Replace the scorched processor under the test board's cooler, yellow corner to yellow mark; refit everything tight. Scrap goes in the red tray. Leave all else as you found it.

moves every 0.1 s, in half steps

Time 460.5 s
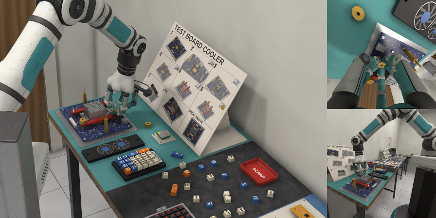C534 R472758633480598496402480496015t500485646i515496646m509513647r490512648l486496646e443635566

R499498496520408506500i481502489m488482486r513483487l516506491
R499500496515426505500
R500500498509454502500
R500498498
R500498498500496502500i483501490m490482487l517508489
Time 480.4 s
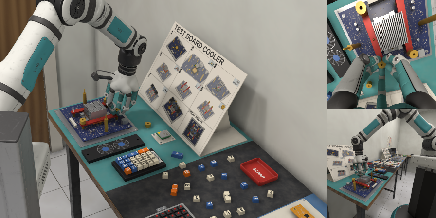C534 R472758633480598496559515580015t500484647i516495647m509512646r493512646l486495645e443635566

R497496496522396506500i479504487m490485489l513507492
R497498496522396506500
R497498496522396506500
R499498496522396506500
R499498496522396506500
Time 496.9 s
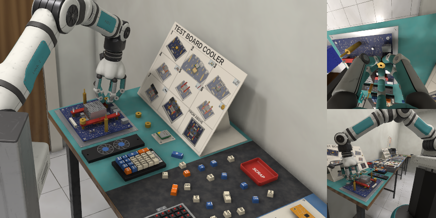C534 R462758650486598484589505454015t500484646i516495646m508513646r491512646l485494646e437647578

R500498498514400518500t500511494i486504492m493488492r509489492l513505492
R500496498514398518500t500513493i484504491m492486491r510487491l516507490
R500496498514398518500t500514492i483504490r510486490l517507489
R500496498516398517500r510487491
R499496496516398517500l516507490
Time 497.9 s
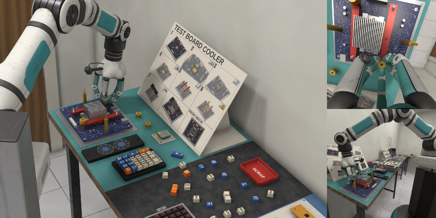C534 R462758650487598485521518596015t500484647i517495647m510512646r493512645l486495645e437646577

R499498496514396518500
R499496496514398518500
R499498496514398518500i480504487m489485489r506486492l512505493
R499498494514398518500
R499496494512398518500
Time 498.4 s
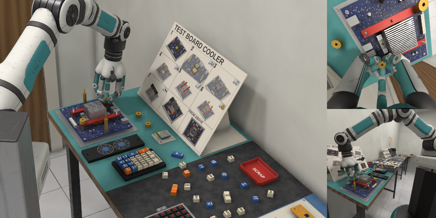C534 R462758650487598485426500567015t500485646i516495647m510513647r493513646l487495644e437646577

R499498496512398518500
R499498496514398518500
R501498496514398518500
R501498496514398518500m490483488r508485491
R501498496513398516500
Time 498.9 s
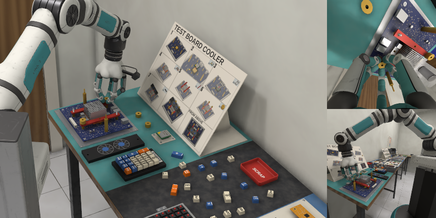C534 R462758650486598485404483479015t500485646i516496646m509514647r491513647l486496645e437646577

R501498496513400516500
R499498496511412514500t501512494i482503489r510484490l513504493
R501498496509432512500
R501498496504460507500t501512494r511484489
hold
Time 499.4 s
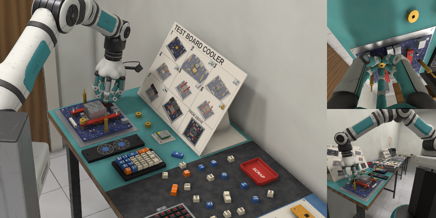C534 R462758650486598485440480422015t500485646i515496645m509513647r490513647l485495645e437646577

hold
Rt501510495i486502492m492486490r510487491l511504494
R501496496t500504498i494501497m497494497r504495497l504501498
R501494496t500499500i501500500m500501500r499500500l499500500
R501492496498504500500r499500500
R501490496497524496500m501501500r500500499
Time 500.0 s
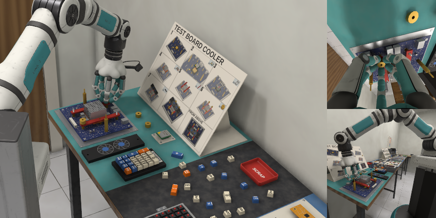C534 R462757650486598484441479422019t500483647i516496646m509515647r489514648l483495646e437646577

R500490498492550491500t500500499i501500499r500501499l500500499
R500492498489576488500t500498499i502499500m502502500r499502499l499499499
R500496498487594484500t500497499i503499500m502503500r498503500l498499499
R500498498487600484500i502499500
R500500498486602482500t500499500
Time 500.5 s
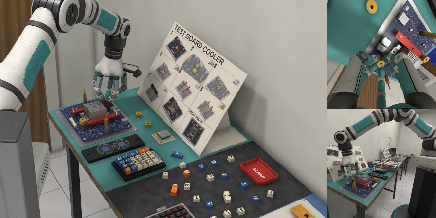C534 R462756650486598484402484488025t500480646i519495645m512517647r488517647l481494645e437646577

R500498498484602483500i501499501m501501500r499501500l499500501
R500498498485602485500t500499501i501499501
R500498498487602484500i501499501r500500499l499500501
R500498498486602482500
R500498498486602482500
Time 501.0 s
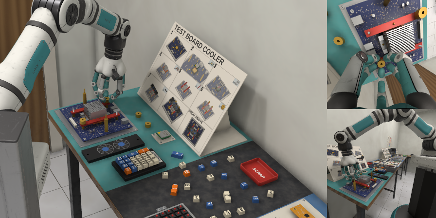C534 R462756650486598484426500567027t500479646i520494646m512518647r487517647l480494646e437646577

R500498498486602482500
R500498498485602485500i501500500
R500498498485602485500
R502498498486602482500
R500498498486602482500
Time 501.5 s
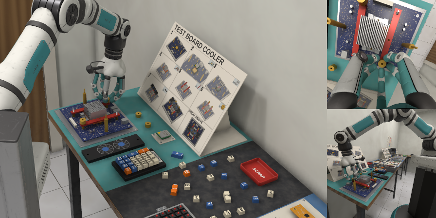C534 R462756650486598484521518596027t500479647i521494646m512518647r487517646l480494646e437646577

R500498498486602482500
R500498498487602484500
R500498500487602484500
R500498498485602485500
R500498498484602483500
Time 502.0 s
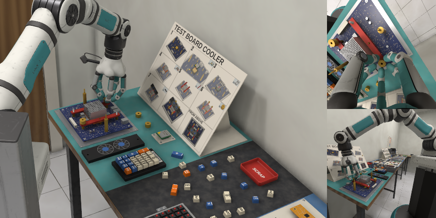C534 R462756650486598484587520544027t500479647i521494646m512518647r487517646l480494646e437646577

R500498498486602482500
R500498498486602482500
R500498498486602482500
R500498498487600484500
R500500498489586486500
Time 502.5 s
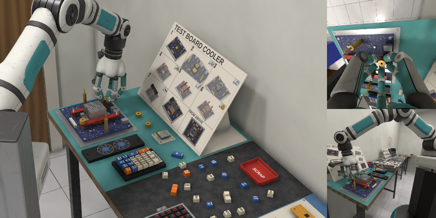C534 R462756650486598484584504446027t500479647i521494646m512518647r487517646l480494646e437646577

R502502498492568489500
R500502498494538493500
R500500498497514496500
hold
hold
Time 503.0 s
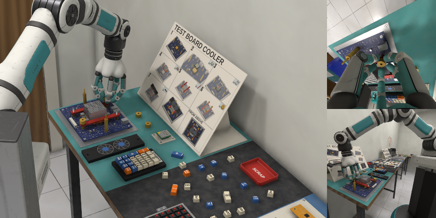C534 R462757650486598484569498428027t500479647i521494646m512518647r487517646l480494646e437646577

R500502498t500501500i499500500m499498499r501499500l501500500
R500506498t500505500i496501500m497495499r503496500l504501500
R500504498500498502500m497495500
Rt500505500i495501500r503496500l504501500
Rt500500499i495501500m497496500r503496500l505501500
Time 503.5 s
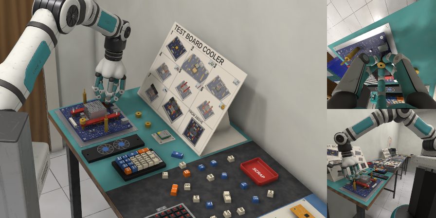C534 R462758650486598484570498428019t500483647i517495647m510514647r490514647l483495647e437647578

R500498498502496500500i495501500m500500499r500499500l501500500
R500500498505476503500t500505498i496501497m497495497r503496497l505502497
R499500496506452507500t500510496i490504493m493490493r507490493l511504493
R499498496509428512500t500514494i484505489m489485490r512485489l518506489
R500498498513408516500t500514493i483505489m489485489l517506489
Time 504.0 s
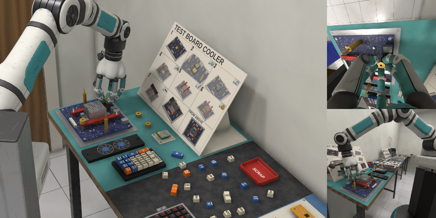C534 R462758650486598484592507462015t500484647i515496646m509513646r490512646l485494646e437647578

R502498498516400517500t500513493i483504490
R500498498514398518500i483503490m490485490l516507490
R500498498514398518500r512488490l516508490
R500496498514398518500m491485490l515508490
R499496496516398517500
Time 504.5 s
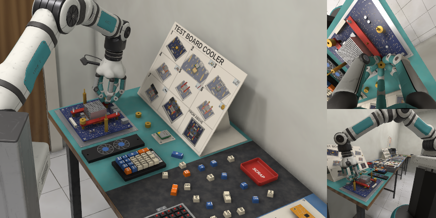C534 R462758650486598484582520553015t500483647i516496646m509512646r491511645l486494646e437647578

R499498496516398517500
R499498496514398518500
R499496496514398518500t500514492i482503489m489486490r511490492l514508491
R499498496514398518500
R499498496514398518500i481503488l513507492
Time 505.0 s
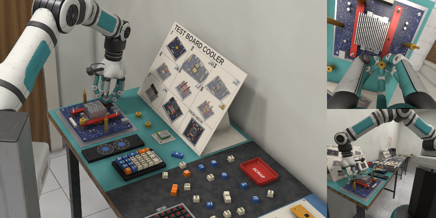C534 R462758650486598485502516599015t500484647i516495647m510512647r492512645l487496645e437646577

R499498496514398518500
R499498496514398518500
R499498496514398518500i480503488m488485488l512505493
R499498496514396518500
R499498496513396516500
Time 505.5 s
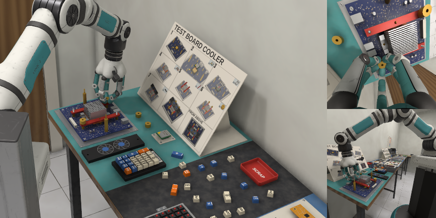C534 R462758650486598485420498559015t500485646i516495646m511513647r493513646l486497644e437646577

R499498496513398516500i480504488m487483487r509487492l512503494
R499498496512398518500
R499498496512398518500i482506488m486483487r508486491l512500494
R499498496514398518500
R499498496514398518500t501511494r509485490l513499494
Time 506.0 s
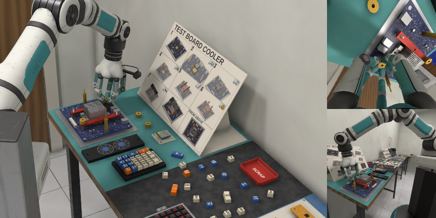C534 R462758650487598485404483479015t500485646i515495646m510514647r492514646l486497645e437646577

R499498496514400518500
R499498496511414514500
R499498496509432512500
R499498496504460507500t501511494i484505491r512485489l515501493
hold
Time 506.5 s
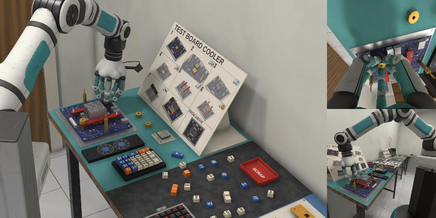C534 R462758650486598485442480421015t500485646i514496645m509513647r490513647l485496646e437646577

hold
Rt501509496i487504493m490486490r510488491l512502494
R499496496t500503499i495501498m496494497r504495497l505501498
R499494496t500499500i500500499m500501500r500501500l500499500
R499492496498504500500i500500499l499500500
R499490496495524497500t500500499i500500499m500501499r500501499
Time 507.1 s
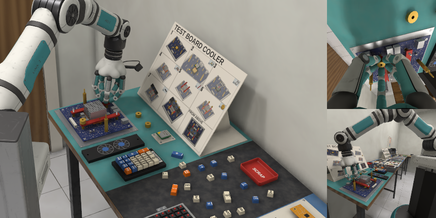C534 R462757650486598484440479423019t500482647i516495646m509515648r489515647l483495647e437646577

R500490498492550491500t500500499i500500499m501501499r499501499l500500499
R500492498489576488500t500499499i502500500m502502500r498502500l498499499
R500496498489592484500t500498499i503499500m502503500l498499499
R502498498487600484500t500498499
R500498500487602484500t500499500m502502500r499502500
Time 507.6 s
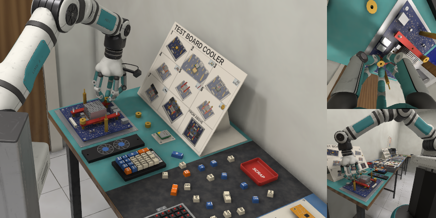C534 R462756650486598484402484488024t500480645i518494645m511517647r488516647l480495646e437645577

R500498500484602483500t500499501i501499501l500499501
R500498498484602483500t500499501i501499501m501500500l500499501
R500498498486602482500t500499501i501499501
R500498498486602482500
R500498498487602484500i501500500
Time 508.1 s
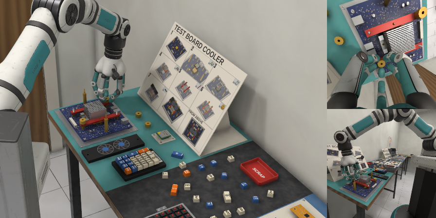C534 R462756650486598484433503574027t500479647i520493646m513518647r487518647l480494647e436646577

R500498498487602484500
R500498498486602482500
R500498498484602483500
R500498498485602485500
R500498498487602484500
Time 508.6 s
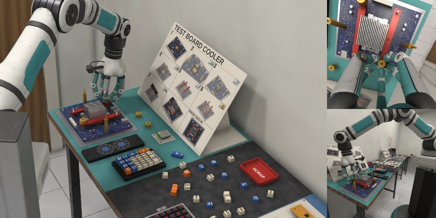C534 R462756650486598484521519596027t500479647i520493646m513518647r487518647l480494647e437646577

R500498498486602482500
R500498498486602482500
R500498498486602482500
R500498498487602484500
R500498498487602484500
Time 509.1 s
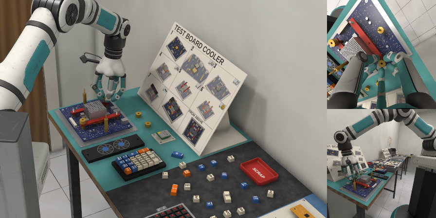C534 R462756650486598484591519536027t500479647i520493646m513518647r487518647l480494647e436646577

R502498498486602482500
R502498498484602483500
R500498498487602484500
R500500498487600484500
R500500498489586486500
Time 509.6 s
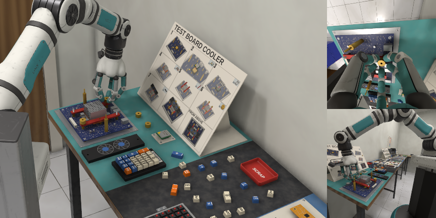C534 R462756650486598484585504447027t500479647i520493646m513518647r487518647l480494647e437646577

R500502498489568488500
R500502498494540493500
hold
hold
hold
R500502498t500503500i498501500m498497500r502497500l503501500
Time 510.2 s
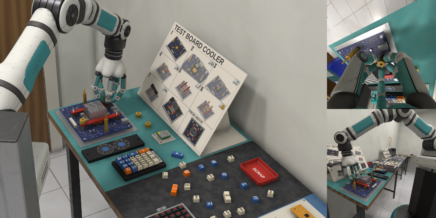C534 R462757650486598484569498428027t500479647i520493646m513518647r487518647l480494647e437646577

R500504498t500505500i496501500m497495500r503495500l505501500
R500504498t500505500m497495500
R500500498500498500500t500505500i495501500m497495500r504495500l505502500
Rt500500499i495502500m496495499r504495499l500500499
R500500498500496502500t500502499i499501499m498497498r502498498l503501498
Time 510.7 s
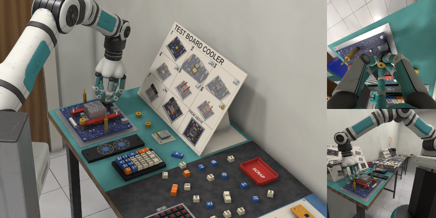C534 R462758650486598484570498428018t500483648i517494647m510514648r490514648l483495648e437646578

R500500498503476504500t500507496i493503495m494492494r505493494l510503494
R500500498507452507500t500512494i486505491m491487490r509488490l517505491
R500498498511428512500i488504493m492489492r508489492l514505492
R500498498513410516500m493488492l514505492
R500498498514400518500t500512494i486504492m492486491r509488492l516505491
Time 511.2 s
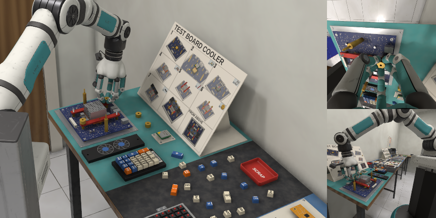C534 R462758650486598484592507462015t500484647i515495646m508513646r490512646l484495646e437647578

R499496496514398518500t500514492i484505490m491484489r511486490l518506489
R499498496514398518500
R499498496516398517500m491484490r510488491
R499496496516398517500i484505490
R499496496514398518500
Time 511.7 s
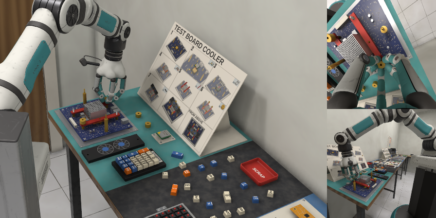C534 R462758650486598485577520561014t500483647i516495646m508512646r491511645l485495646e437646577

R499496496514398518500
R499498496514398518500i482504489m491484489r509488492l516506491
R499496496514398518500
R499496496514396518500
R499498496514396518500
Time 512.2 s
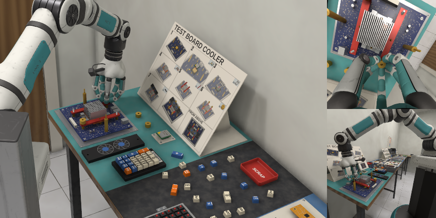C534 R462758650487598485492514599014t500484647i516494647m509512647r492511645l486495645e437646577

R499498496514398518500t500515492i481505488m491483489r508488493l515504492
R499498496514398518500
R499498496514398518500
R499498496512398518500i481506487m489482487r507486492
R499498496512398518500
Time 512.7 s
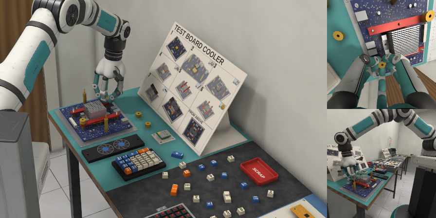C534 R462758650486598485415496552015t500485646i516494646m510513647r493513646l487495645e437646577

R499498496514398518500
R499498496514398518500t500513493i482507489r507484491l514504493
R499500494514398518500
R499500494514398518500i484508490r508484490l515504492
R499500496513400516500
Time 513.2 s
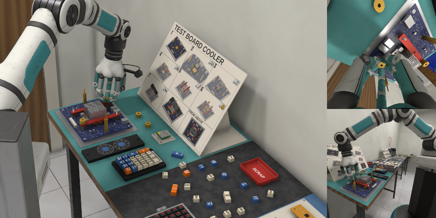C534 R462757650486598485410481461015t500485646i514494645m509513647r491513647l485495646e437646577

R499500496511414514500
R499500496508432511500
R499500496506460507500
Rm491481487l515506491
hold
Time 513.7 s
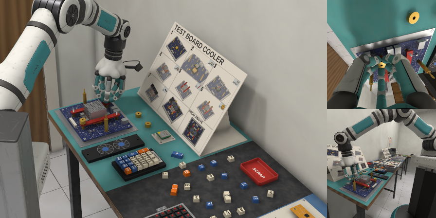C534 R462757650486598485443480421015t500485646i514495645m509513647r491513647l485495646e437646577

hold
R499490496
R499478496
R499464496498506498500
R502460500497514496500
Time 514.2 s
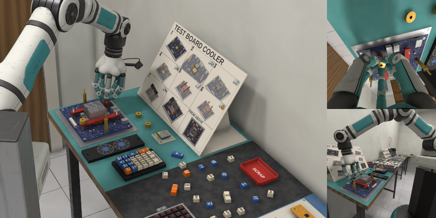C534 R462754650486598484441479422015t500485646i514494645m509513647r491513647l485495646e436644576

R504468509498536492500t500509495i490507494m494485491r506489493l510504495
R508480519498560488500
R510488527495582485500t500510494i489507493m493484490r507488492l511505494
R510496531494596483500t500512493i487508491m492483489r508486491l513506492
R510502531496600482500t500513493i485508490m491482488r509485490l515506491
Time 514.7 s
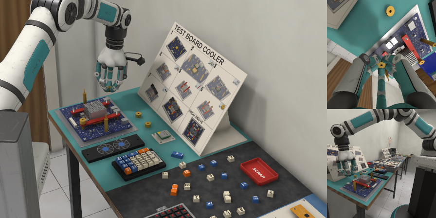C534 R464749656489599488406486469015t500485646i515495646m509513647r491513647l485495647e436645577

R512506528496600482500m491481487
R512506528497600484500t500513492r509484489
R510510531499600486500
R510512531501602487500
R512516528501602487500
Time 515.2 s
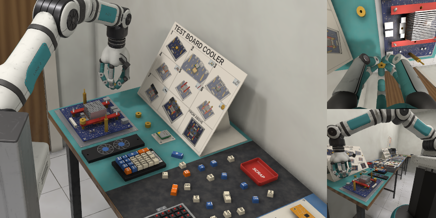C534 R467752664494600494418499557015t500485646i515495645m509513647r491512647l485495647e436651580

R512518528502600489500
R512522528502600491500
R512526528504596491500
R509532525505588493500
R506536517503564495500
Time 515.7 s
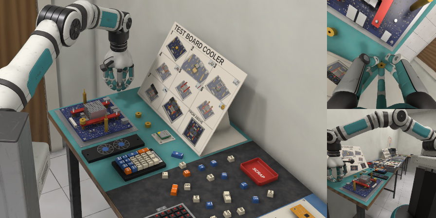C534 R470759673499600499492501600015t500485646i515495645m509513647r491512647l485495647e437660584

R504538507502534498500
R502530502502512500500
R500520498t500509495i491507494m494485491r506489493l510505494
R500508498502500500500
hold
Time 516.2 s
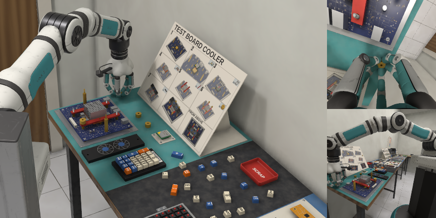C534 R471766674500600500508500600015t500484646i515495646m509513647r491512647l485495646e438665585

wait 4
R501500496
hold
hold
Rm493486491l509504495
Rt500504498i495503497m497493496r503495497l504502498
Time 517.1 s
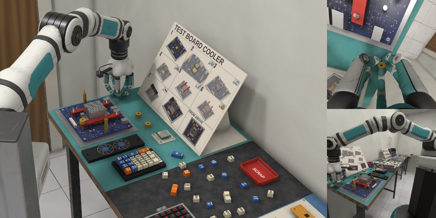C534 R471766674500600500508500600015t500485646i515495646m509513647r491513647l485495646e438665585

Rt500499500i500500501m500499500r500500501l500500501
Ri501500500m501500500r499500500l499500500
R500500498t500499500r499500500
Ri501500499m500500499r499500499l499500499
Rt500499499i501500499m501501499r499501499l499500499
